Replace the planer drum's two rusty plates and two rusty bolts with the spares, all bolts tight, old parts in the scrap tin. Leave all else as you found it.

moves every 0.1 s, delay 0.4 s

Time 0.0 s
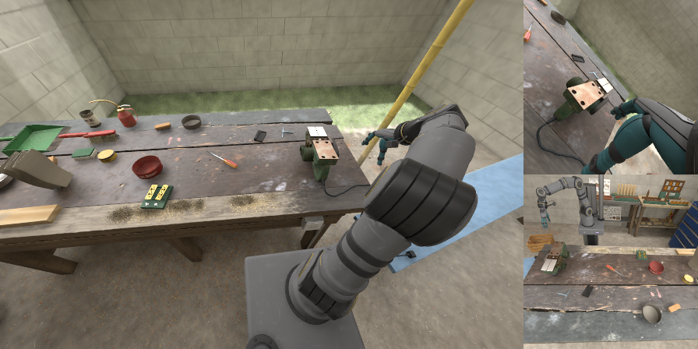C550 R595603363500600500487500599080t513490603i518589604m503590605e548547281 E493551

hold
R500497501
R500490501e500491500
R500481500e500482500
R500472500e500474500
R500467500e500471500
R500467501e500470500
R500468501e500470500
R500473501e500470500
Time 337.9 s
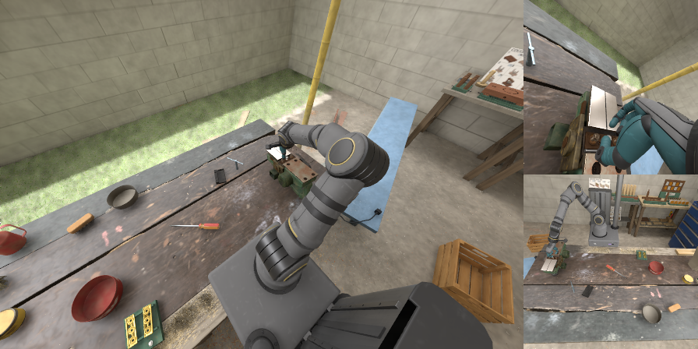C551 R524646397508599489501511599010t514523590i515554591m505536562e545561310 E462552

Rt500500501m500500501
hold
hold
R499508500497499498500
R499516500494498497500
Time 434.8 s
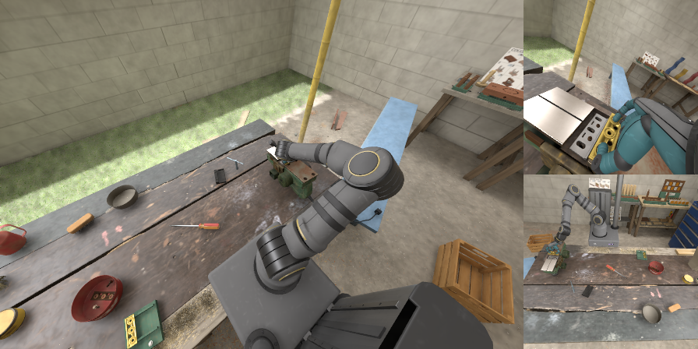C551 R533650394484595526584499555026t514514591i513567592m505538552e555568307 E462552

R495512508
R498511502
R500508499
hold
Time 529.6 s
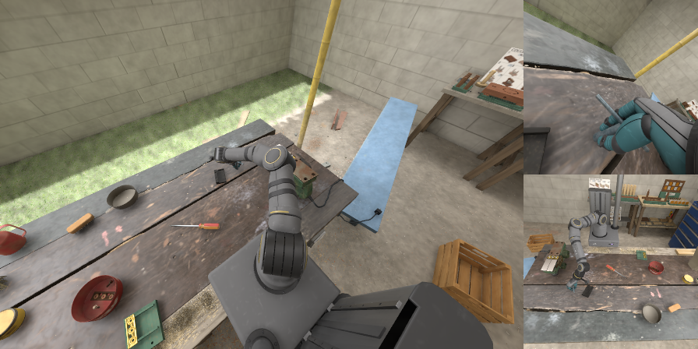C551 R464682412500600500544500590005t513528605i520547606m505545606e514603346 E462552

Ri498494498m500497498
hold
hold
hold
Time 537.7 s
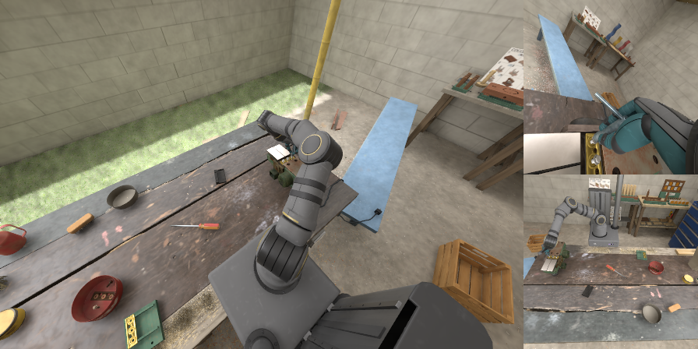C551 R536643402510599503599491489002t514531604i521546606m505545605e537578332 E462552

R503496503493500507500
hold
hold
R500499500
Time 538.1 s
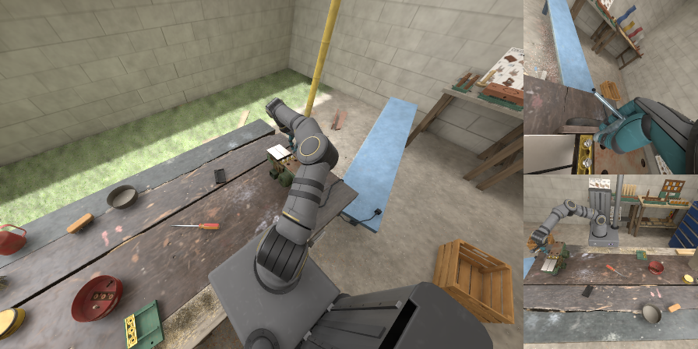C551 R538640403495599487599503488002t514531604i521546606m505545605e536582335 E462552

hold
hold
R500499500
hold
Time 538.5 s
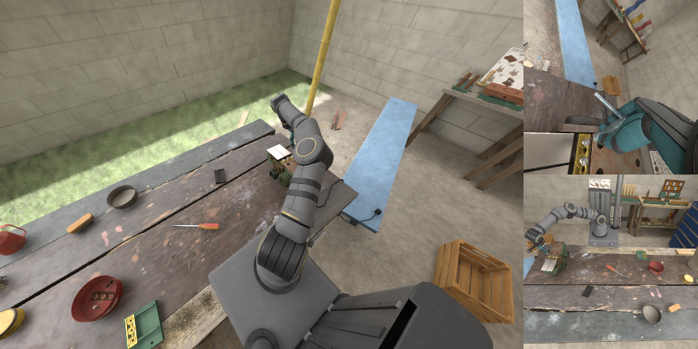C551 R538639404489597481599509488002t514531604i521546606m505545605e535585337 E462552

hold
R500500500501496501500t502509497m500499500
R500501499503492502500
R500502499505487504500
R500503499506483505500
R500504499507480506500
R500504499507479506500
R500504498507478507500
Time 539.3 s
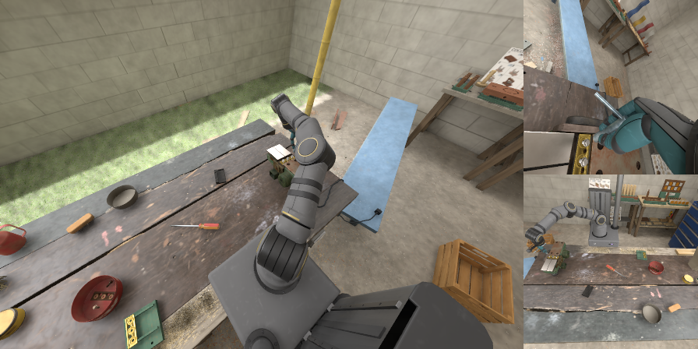C551 R539639404489598482599510492001t513531604i521546606m505544605e536584336 E462552

R500504498507479507500
R500504498507480506500
R500504499507482506500
R500506499505486504500
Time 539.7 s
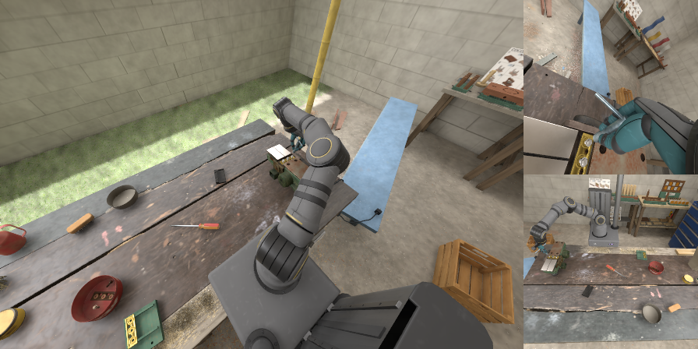C551 R539640404486598486598516513001t513531604i521546606m505544605e542579331 E462552

R500508500503490503500
R500509500
R499508500
R498505499
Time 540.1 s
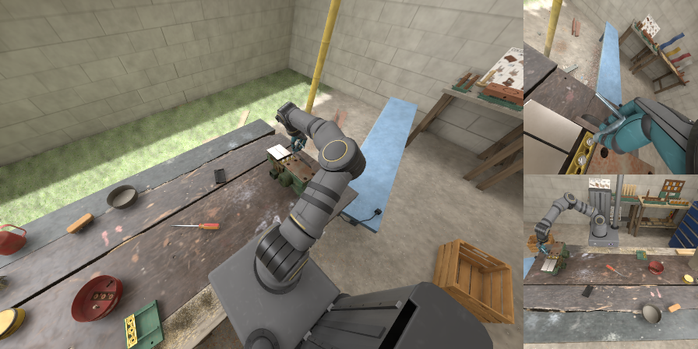C551 R539642403483598489592520534001t513531604i521546606m505544605e548576324 E462552

R497503498
R497501498
R496500498501500499500
R494500497505500494500e498494497
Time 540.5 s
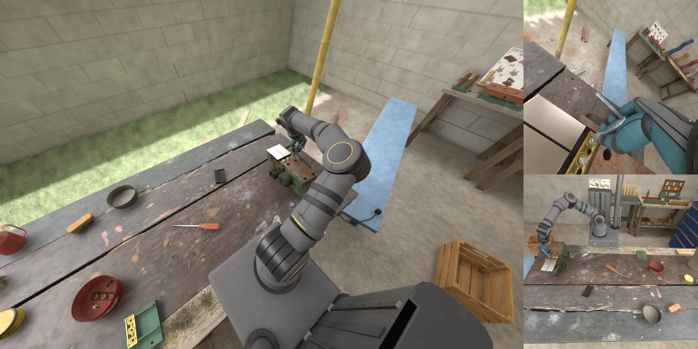C551 R538644403481598490589521541001t513531604i521546606m505544605e550576322 E462552

R493500496509500487500e494489496
R492500495512500482500
R491500495513500480500
R491501496513500480500
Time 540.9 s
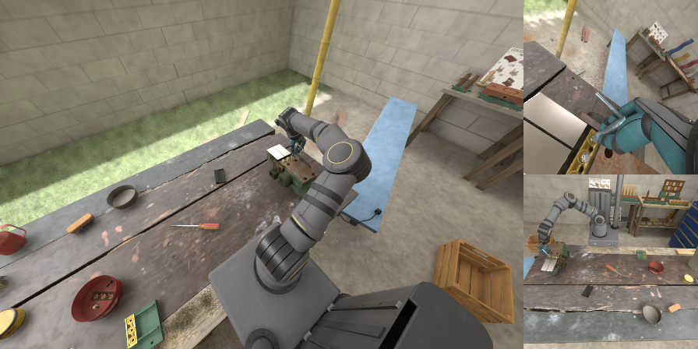C551 R538645403482598491589521541001t513531604i521546606m505544605e550575322 E462552

R493501497512500482500
hold
R499500500503499495500
hold
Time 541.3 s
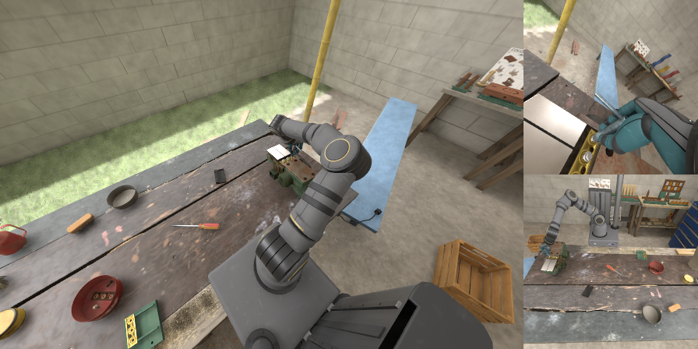C551 R536645402499600502591500542001t513531604i521546606m505544605e547572321 E462552

R501500501499500501500
hold
hold
hold
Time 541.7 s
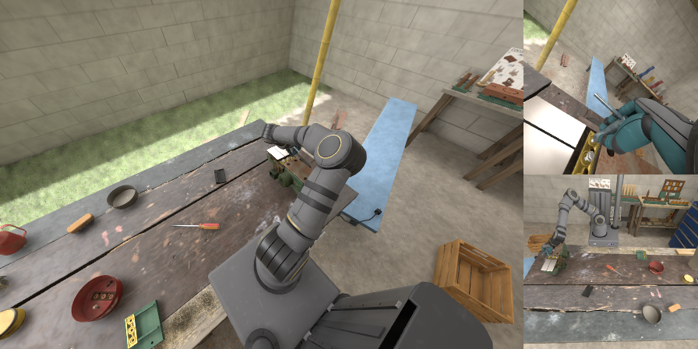C551 R536645401511599510590486541001t513531604i521546606m505544605e543569322 E462552

Rt502507498i497492497
Rt501502499i499497499
Rt500499500i500501500m500501500
Rt500499500i500501500m500502500
Rt500498500i500502500m500503500
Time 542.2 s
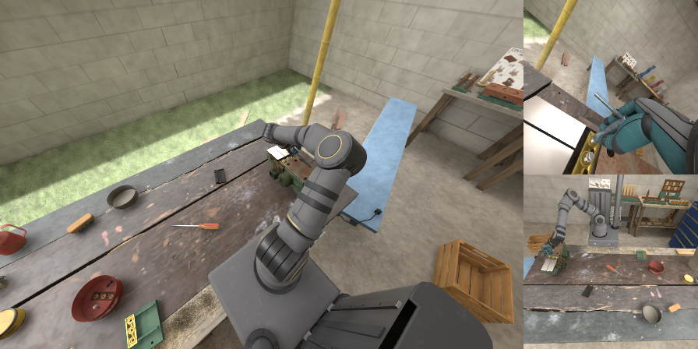C551 R536645401510599510590487541001t513531604i521546606m505544605e544569322 E462552

Rt500498500i500502500m500504500
Rt500494500i499507499m500509500
Rt500490500i499513499m500514500
Rt500492500i499510499m500511500
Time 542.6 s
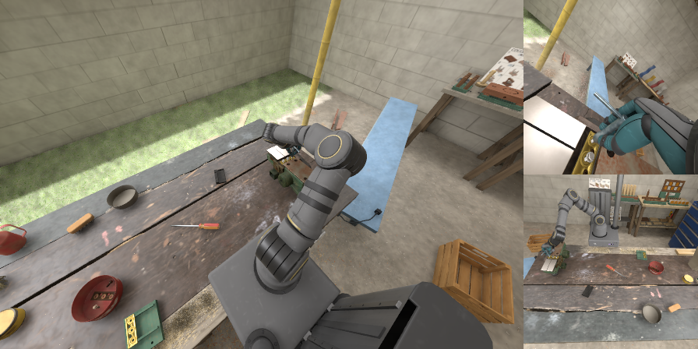C551 R536645401510599510590487541004t513529604i522548607m505544605e544569322 E462552

Rt500496500i499506499
Rt500499500
Ri500499500
R499498501t500497500i500502500m500502500
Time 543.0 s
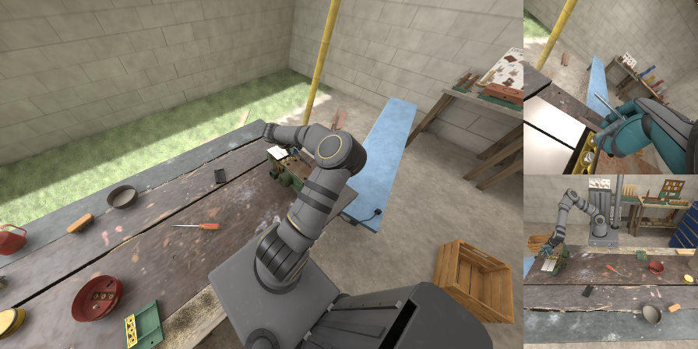C551 R536645401510599510590487541016t513524604i521554606m505553605e544569322 E462552

R499489502497500503500t500492500i500507500m500508500
R499477504494500506500t500487500i500513500m500512500e504498495
R500470505492500509500
R500469505492500509500
R500477504494500507500i500502500
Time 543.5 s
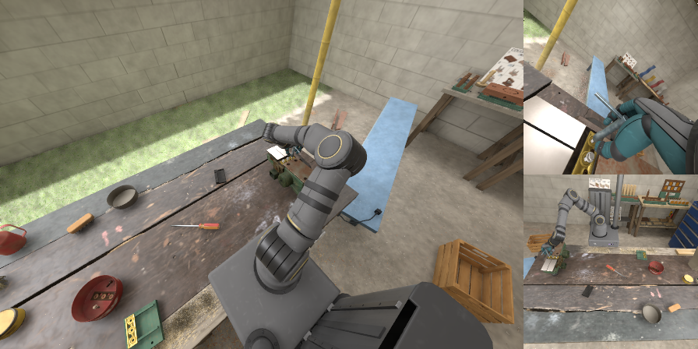C551 R536645401510599510590487541027t513520604i520559605m505560605e544569322 E462552

hold
hold
R500498500
hold
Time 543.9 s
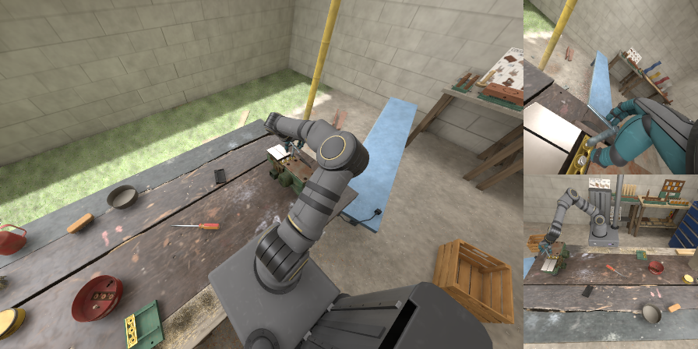C551 R536638402503600503591496542050t513508604i520572605m505571605e544568321 E462552

hold
hold
hold
hold
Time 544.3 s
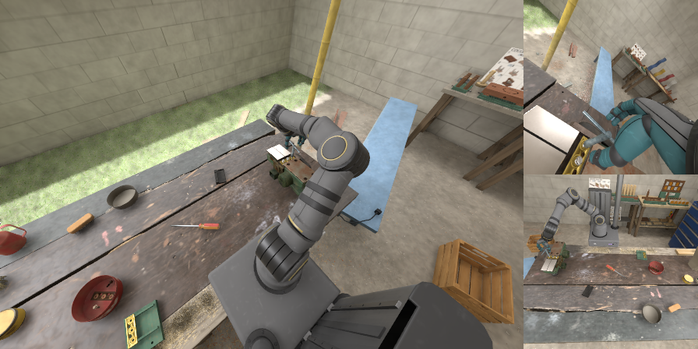C551 R535635403500600500591500542052t513507604i520572605m505571605e545568320 E462552

R500493501500478500500
R500486500500456500500e521491467
R500486499500436499500e533495455
R499490497500428500500e542508454
R498495498500424500500e548524460
R499496498501423500500e551542470
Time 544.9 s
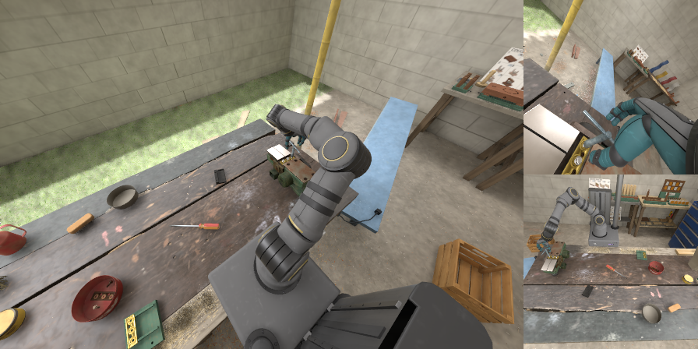C551 R536634403499600500587501549052t513507604i520572605m505571605e545568319 E462552

R500497499502423500500e550559482
R502497499502423501500
R502498499502424501500
R502500499501423502500e512567529
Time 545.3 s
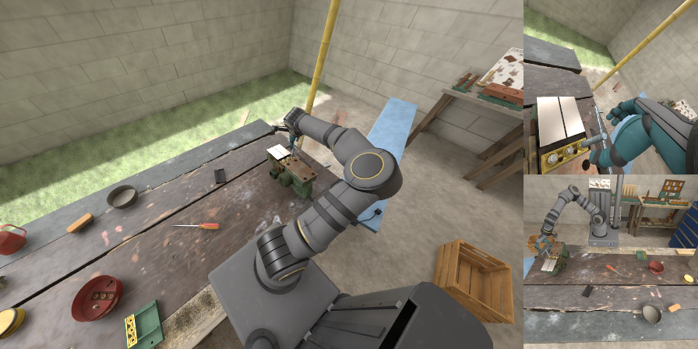C551 R535632402500600497532502595052t513507604i520572605m505571605e556568307 E462552

R501502499501423502500
R500505499500426502500
R499511499500444502500
R498514499500470502500
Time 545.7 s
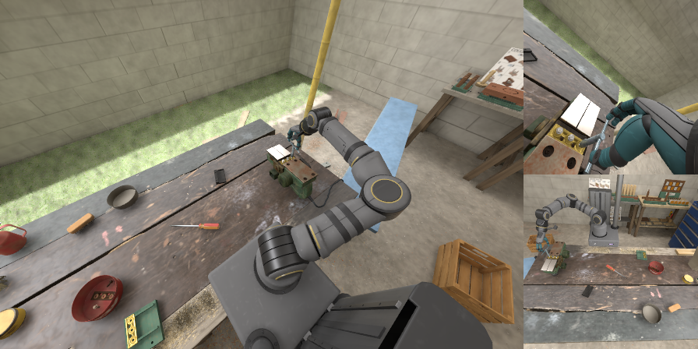C551 R535631402502600498455502589052t513507604i520572605m505571605e569586304 E462552

R498512500500508501500e506507491
R499507500500542500500e518493467
R498503501500565499500e519474455
R497500501501576500500
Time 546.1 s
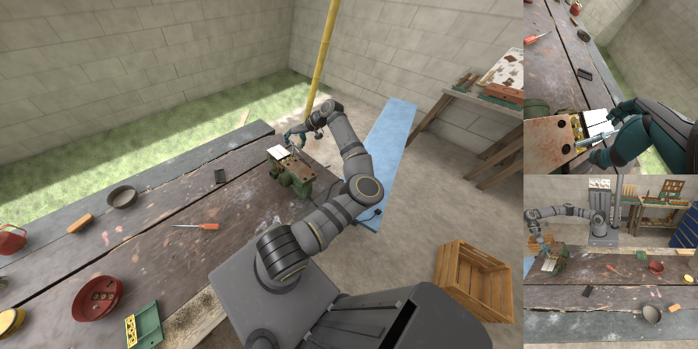C551 R536633401501600500408501539052t513507604i520572605m505571605e567600316 E462552

R496500501501579501500e494434465
R496501501502580501500e476424480
R497501502502580501500e460425498
R498501503502581500500
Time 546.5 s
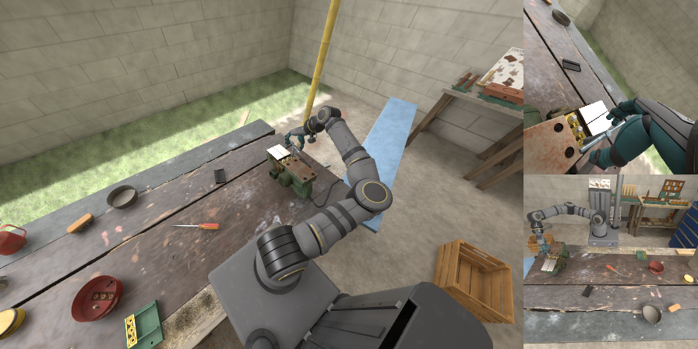C551 R536635402502600499429502570052t513507604i520572605m505571605e569599312 E462552

R500499503503582500500e446453529
R502497504503583499500
R503496504503584498500e452492549
R502496503502584497500e455508555
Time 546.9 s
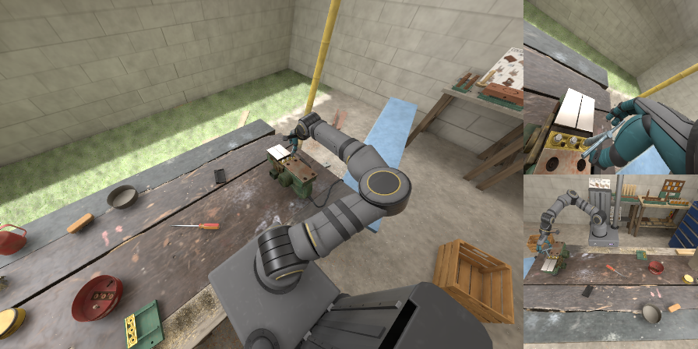C551 R535636402500600497504503600052t513507604i520572605m505571605e565579304 E462552

R501497502501584497500e458523558
R501498500500583498500
R501500498499583498500e453537554
R500500497498581498500e446540549
